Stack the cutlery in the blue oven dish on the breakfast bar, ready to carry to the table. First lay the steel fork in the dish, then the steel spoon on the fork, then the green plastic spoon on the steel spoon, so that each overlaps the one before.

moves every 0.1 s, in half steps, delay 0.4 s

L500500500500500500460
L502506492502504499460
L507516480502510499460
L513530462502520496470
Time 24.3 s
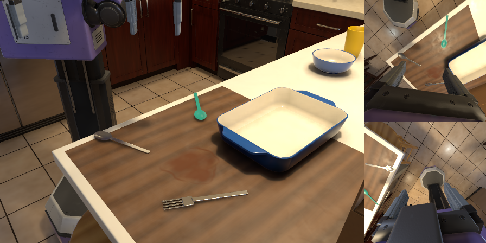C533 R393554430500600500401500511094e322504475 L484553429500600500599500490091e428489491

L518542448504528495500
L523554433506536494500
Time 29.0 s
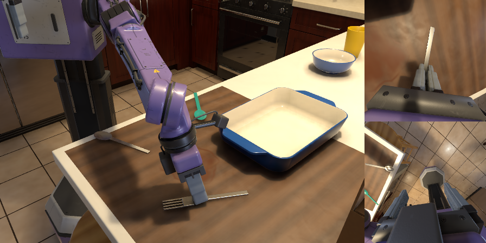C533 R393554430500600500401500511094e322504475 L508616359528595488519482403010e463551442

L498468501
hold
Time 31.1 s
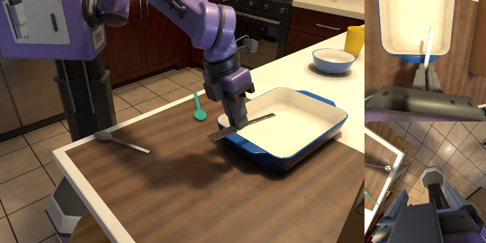C533 R393554430500600500401500511094e322504475 L534590390531595501556482419010e465520453

L567570586502468499500
L547584560502478499500
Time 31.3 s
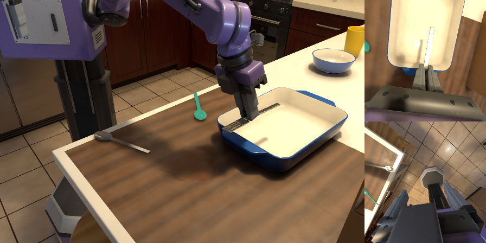C533 R393554430500600500401500511094e322504475 L542591400530595504565483426010e468519455

L530586538500486500500
L514574520
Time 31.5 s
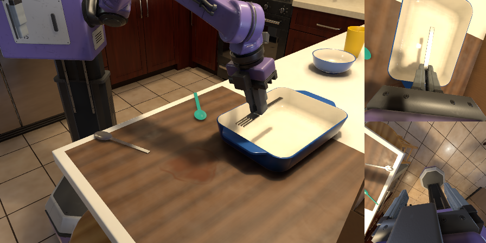C533 R393554431500600500401500511094e322504475 L550596410529595508574483435010e471519456

L505560509500496500500
L502542503
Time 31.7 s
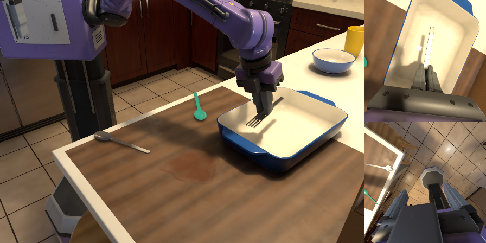C533 R393554430500600500401500511094e322504475 L554603415529595511578483440010e474522456

L500528500
L500518500
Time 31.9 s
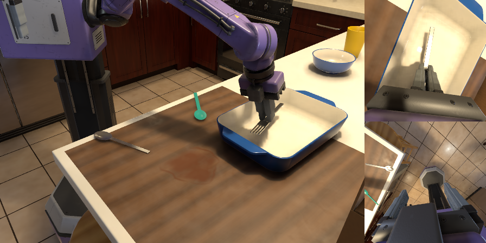C533 R393554430500600500401500511094e322504475 L555608417528595511579483442010e475525456

L500512500
hold
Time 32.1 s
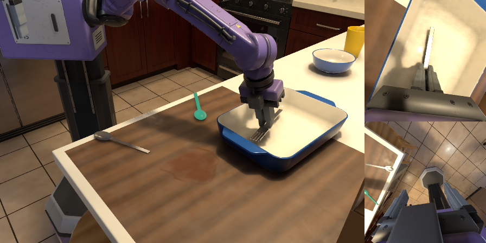C533 R393554430500600500401500511094e322504475 L555613417529595512580483442010e476527455

hold
hold
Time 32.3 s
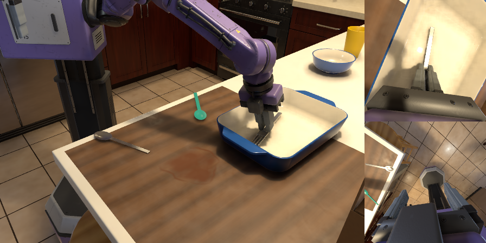C533 R393554430500600500401500511094e322504475 L555615417529595512580483442010e477528454

hold
L500500500
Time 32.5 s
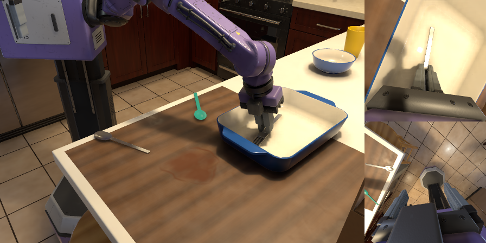C533 R393554430500600500401500511094e322504475 L555615417529595511580483442010e477529454

hold
hold
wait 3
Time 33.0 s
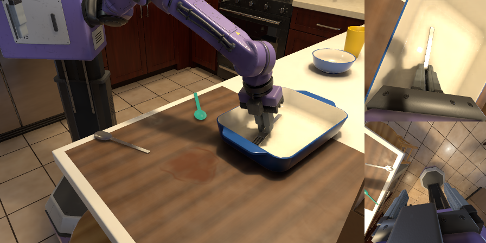C533 R393554430500600500401500511094e322504475 L555615417529595511580483442010e477529454

hold
hold
L500500500500500500514
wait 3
L498494501
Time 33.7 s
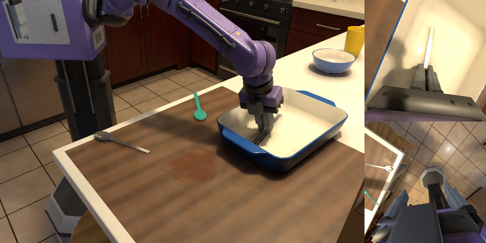C533 R393554430500600500401500511094e322504475 L555615417529595512580483442010e477529454

L498478501
L494456501500502500500
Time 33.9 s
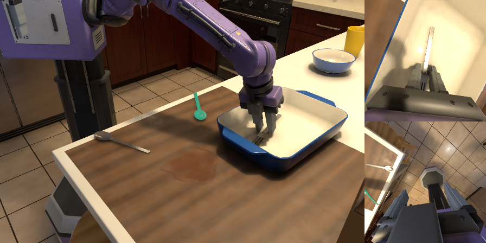C533 R393554430500600500401500511094e322504475 L556615417528595512580483442024e477529454

L485430498498508501500
L468412498499514503500
L443408494499524505500
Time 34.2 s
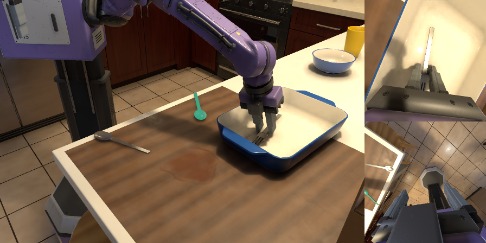C533 R393554430500600500401500511094e322504475 L555615417528595512580483442024e477528455

L416418492498534508520
L398440489498544508500
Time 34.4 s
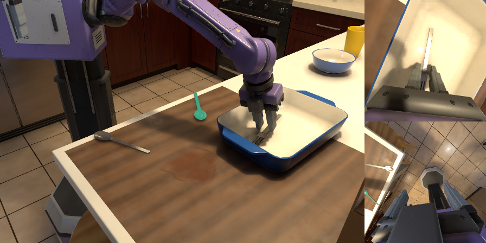C533 R393554430500600500401500511094e322504475 L555609417528595511579483441024e475525456

L388464487499548510500e441430537
L386484488500550512500e446444534
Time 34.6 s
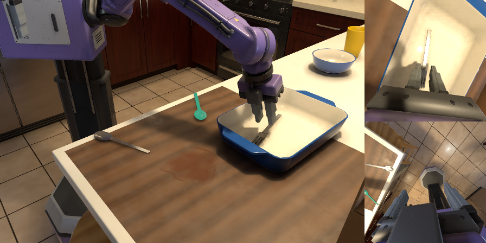C533 R393554430500600500401500511094e322504475 L551602416528596509576483437024e473519458

L385498487502548511500e454454532
L385508487502548511500e462460534
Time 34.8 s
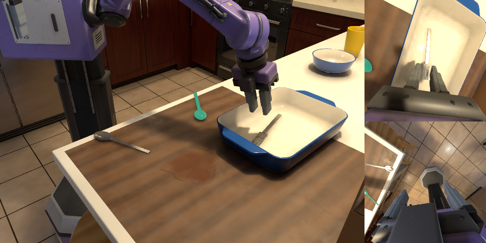C533 R393554430500600500401500511094e322504475 L546597416527596506571484431044e468511461

L383514488502548511500e468466533
L384516489503550512500e473472530
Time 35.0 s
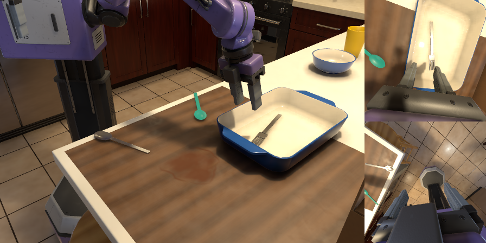C533 R393554430500600500401500511094e322504475 L534594415525597501558486420044e463506464

L383520491503550512500e478476525
L385522491504550511500
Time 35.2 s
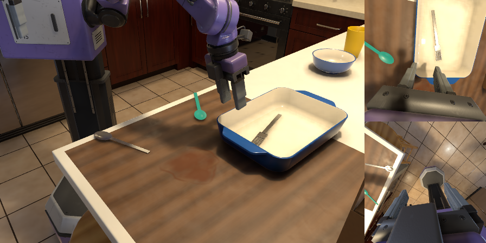C533 R393554430500600500401500511094e322504475 L527594414522597499550487414044e459502467

L385526491504548511500
L385528491506548510500
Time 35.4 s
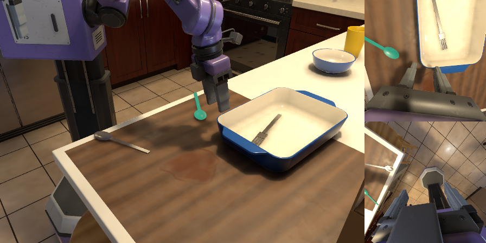C533 R393554430500600500401500511094e322504475 L517595413519598496538489408044e457500470

L385528491506548510500
L385530491506548510500
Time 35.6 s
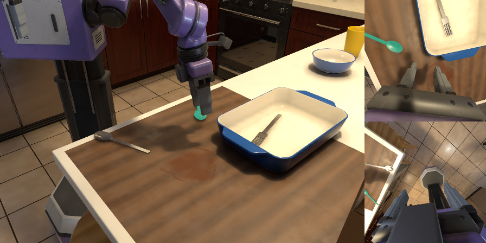C533 R393554430500600500401500511094e322504475 L505597412515599494521491403044e455498472

L385530491506548510500
L387534493508548509500e485504490
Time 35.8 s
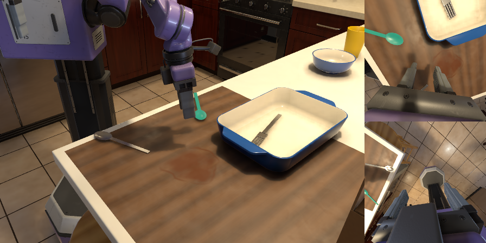C533 R393554430500600500401500511094e322504475 L498599411512599494511493401044e454497473

L391534493507548508500e482508485
L402534495508542505500
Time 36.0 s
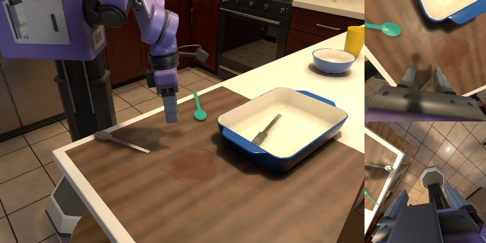C533 R393554430500600500401500511094e322504475 L489601410508599495497495400044e453497473

L414532495506536506500
L433532498505528504500
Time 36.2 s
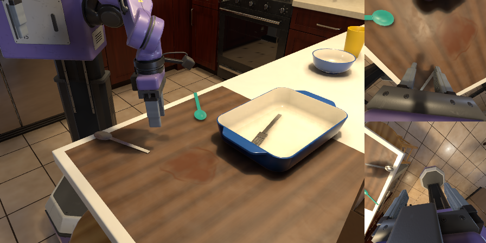C533 R393554430500600500401500511094e322504475 L479604410505600495483496402044e452497473

L452528498503520505500
L473520497502512503500
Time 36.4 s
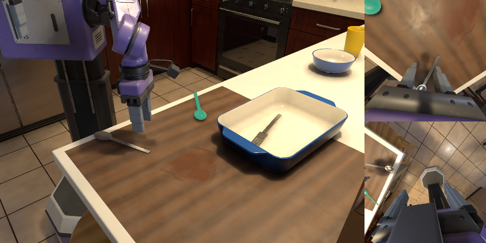C533 R393554430500600500401500511094e322504475 L470607409503600497469498405044e450498471

L487510498501506502500
hold
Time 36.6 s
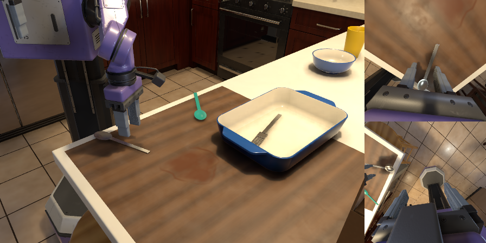C533 R393554430500600500401500511094e322504475 L462610409501600499458500409044e449499470

hold
L501500502
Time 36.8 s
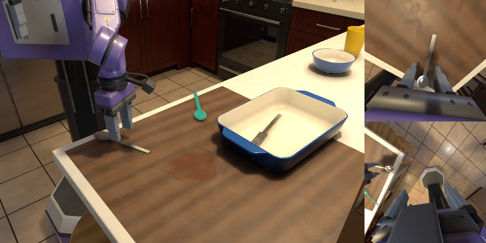C533 R393554430500600500401500511094e322504475 L459612408500600500454500411044e449499468

L501510502
L501520502
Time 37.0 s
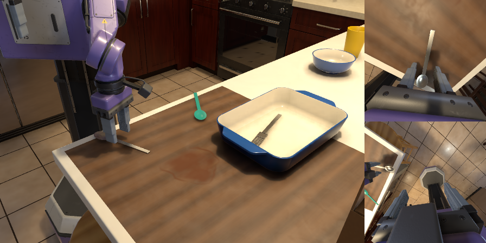C533 R393554430500600500401500511094e322504475 L458613408500600500453500412044e449500468

L500528500
L500526500
L500520500
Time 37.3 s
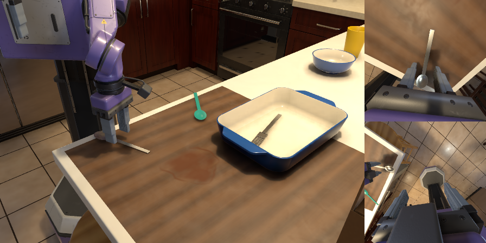C533 R393554430500600500401500511094e322504475 L458613408500600500453500412044e449500468

L498512501
hold
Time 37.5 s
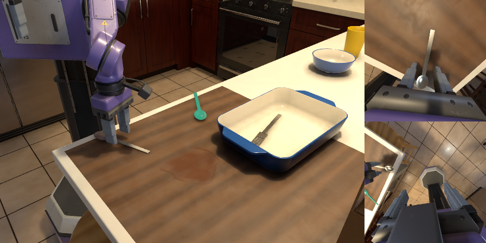C533 R393554430500600500401500511094e322504475 L458615408500600500453500412044e449501467

hold
hold
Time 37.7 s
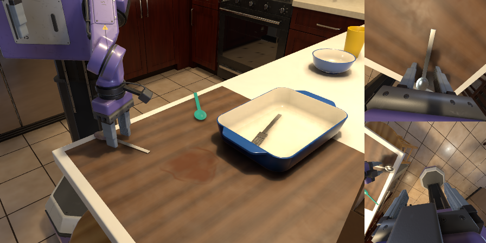C533 R393554430500600500401500511094e322504475 L458617408500600500453500412044e449502466

L500500500500500500463
hold
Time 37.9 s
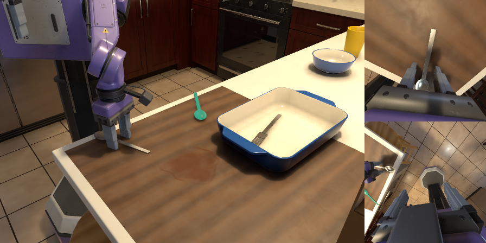C533 R393554430500600500401500511094e322504475 L458618408500600500453500412044e449502465

hold
hold
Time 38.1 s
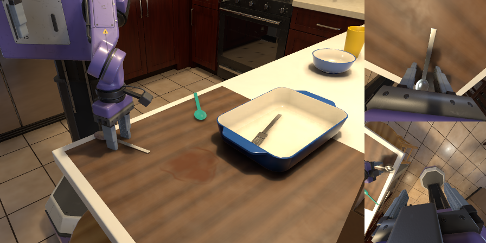C533 R393554430500600500401500511094e322504475 L458618408500600500453500412044e449502465

hold
L500492500500500500496
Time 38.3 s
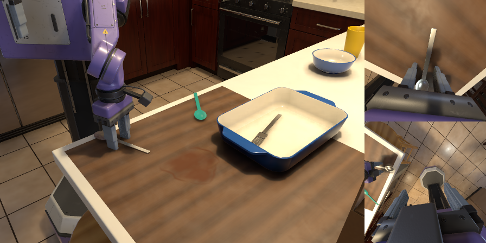C533 R393554430500600500401500511094e322504475 L458618408500600500453500412012e449502465

L500484500
L500470500
L500462500
L500458500
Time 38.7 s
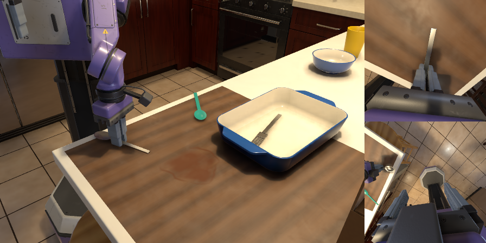C533 R393554430500600500401500511094e322504475 L458618408500600500453500412010e449502465

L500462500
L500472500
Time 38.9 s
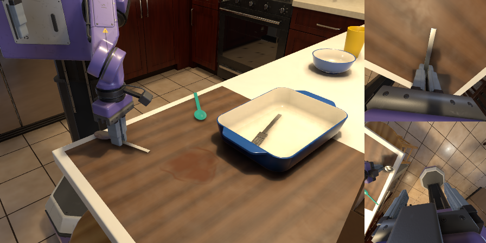C533 R393554430500600500401500511094e322504475 L458616408500600500453500412010e449501466

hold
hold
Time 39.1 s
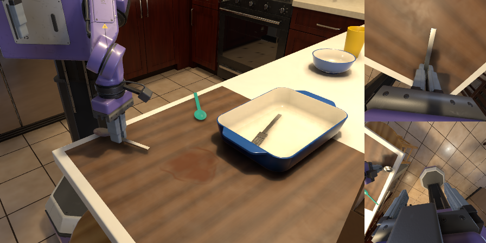C533 R393554430500600500401500511094e322504475 L458613408500600500453500412010e449500468

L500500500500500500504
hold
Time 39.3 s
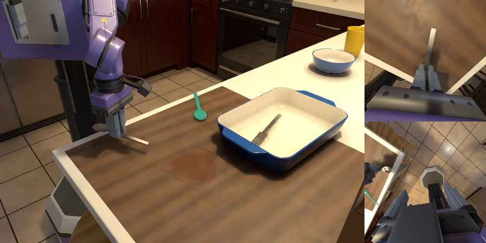C533 R393554430500600500401500511094e322504475 L458610408500600500453500412011e449498470

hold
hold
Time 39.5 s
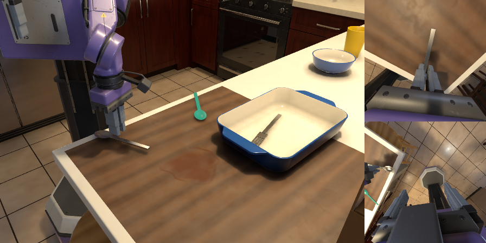C533 R393554430500600500401500511094e322504475 L458609408500600500453500412002e449498470

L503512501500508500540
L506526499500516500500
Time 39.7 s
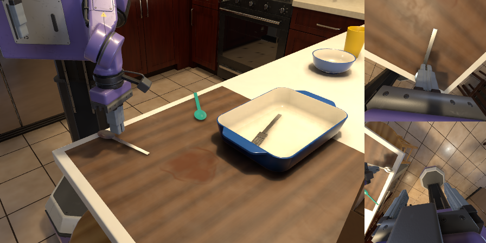C533 R393554430500600500401500511094e322504475 L458609408500600500453500412004e449498470

L507536500500518500500
L506538499500516500500
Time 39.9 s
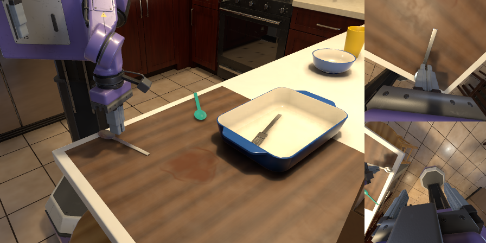C533 R393554430500600500401500511094e322504475 L458609408500600500453500412004e449498470

L504534500
L502528499
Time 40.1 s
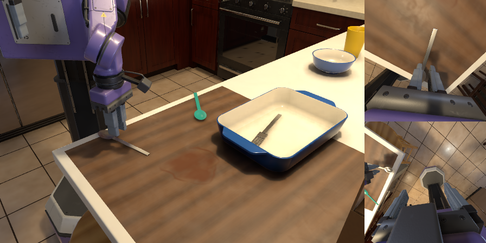C533 R393554430500600500401500511094e322504475 L458610408500600500451500413044e450499469

L500520500
L498512501
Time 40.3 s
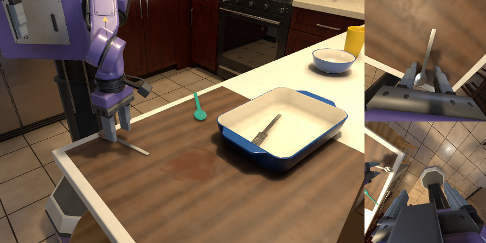C533 R393554430500600500401500511094e322504475 L459613408500600500447500415044e451500468

hold
hold
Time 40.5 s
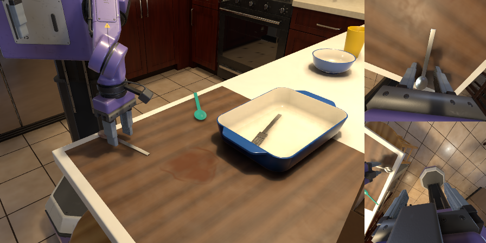C533 R393554430500600500401500511094e322504475 L460616408500600500444500417044e452502466

hold
L500500500500500500463
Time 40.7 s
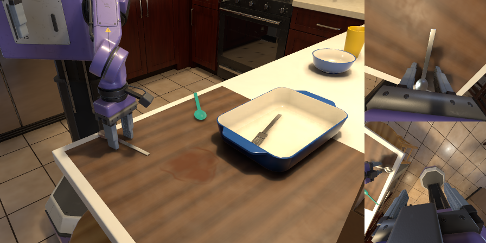C533 R393554430500600500401500511094e322504475 L460618408500600500444500417044e452502466

hold
hold
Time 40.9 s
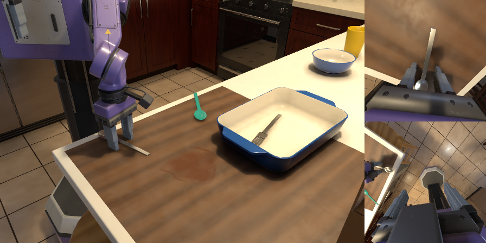C533 R393554430500600500401500511094e322504475 L459618408500600500444500417044e452502465

hold
hold
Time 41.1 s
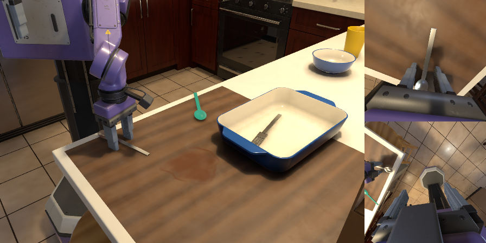C533 R393554430500600500401500511094e322504475 L459618408500600500444500417032e452502465

L500492500500500500496
L501484502
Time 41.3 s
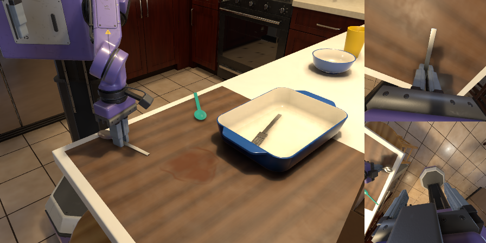C533 R393554430500600500401500511094e322504475 L459618408500600500444500417010e452502465

L500470500
L500460500
L498456501
L498460501
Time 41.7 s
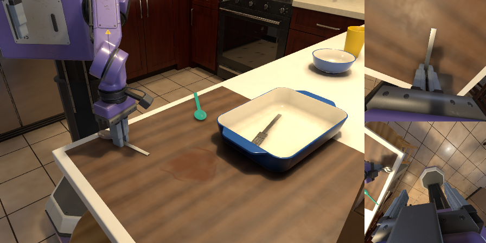C533 R393554430500600500401500511094e322504475 L459618408500600500444500417010e452502466

L499474503
L500486500
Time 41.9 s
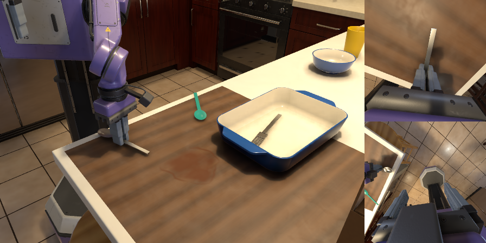C533 R393554430500600500401500511094e322504475 L460615408500600500444500417010e452501468

hold
hold
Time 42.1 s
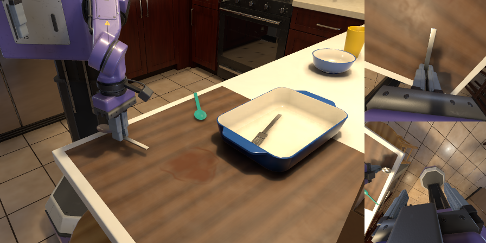C533 R393554430500600500401500511094e322504475 L459611408500600500444500417010e452499470

L500500500
hold
